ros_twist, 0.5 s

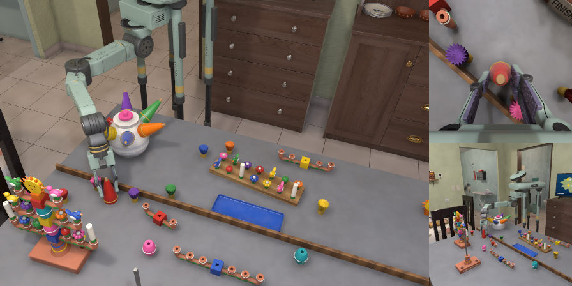R 799 440 51, 17 30 -94, 87 -50 0, 40. Base. Camera 1292 1284 1085, -60 -45 -66, -63 78 3

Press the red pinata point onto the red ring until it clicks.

twist: {linear: {x: -0.018, y: -0.027, z: 0.105}, angular: {x: 0.13, y: 0.15, z: -0.24}}
gripper: {position: 0.037}
cmd_vel: {linear: {x: 0.000, y: 0.000}, angular: {z: 0.000}}
